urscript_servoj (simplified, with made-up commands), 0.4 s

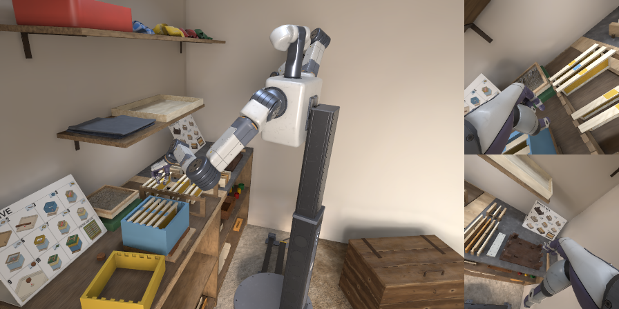R joints 1 140 -38 123 -28 7 155, 412 -470 462, 0 0 -100, 100 0 0, 96, tips 15 -12 123, 21 106 124, 4 106 125, -13 107 122, -28 104 102. L joints 22 46 -41 103 18 -68 58, 546 294 193, 0 1 -100, -97 -26 0, 7, tips 15 -32 125, 15 -63 126, 6 -44 74, -10 -40 66, -21 -39 60. Torso joints 926. Base. Camera -354 1207 835, 46 -81 -36, -86 -51 5
right: servoj([0.0238, 2.4483, -0.6578, 2.1392, -0.4815, 0.1204, 2.7037])
right: rq_move(0)
right: set_thumb([0.015, -0.012, 0.123])
right: set_index([0.021, 0.106, 0.124])
right: set_middle([0.004, 0.106, 0.125])
right: set_ring([-0.013, 0.107, 0.122])
right: set_little([-0.028, 0.104, 0.102])
left: servoj([0.3869, 0.8056, -0.7205, 1.7900, 0.3065, -1.1811, 1.0180])
left: rq_move(237)
left: set_thumb([0.015, -0.032, 0.125])
left: set_index([0.015, -0.063, 0.126])
left: set_middle([0.006, -0.044, 0.074])
left: set_ring([-0.010, -0.040, 0.066])
left: set_little([-0.021, -0.039, 0.060])
set_torso([0.926])
set_base([0.000, 0.000, 0.0000])

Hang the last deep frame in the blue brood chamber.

right: servoj([0.0227, 2.4440, -0.6590, 2.1386, -0.4827, 0.1179, 2.7023])
left: servoj([0.5837, 0.5302, -0.8062, 1.4854, 0.2267, -1.1878, 0.9844])
left: rq_move(235)
left: set_thumb([0.015, -0.031, 0.125])
left: set_little([-0.022, -0.039, 0.059])
set_torso([0.928])
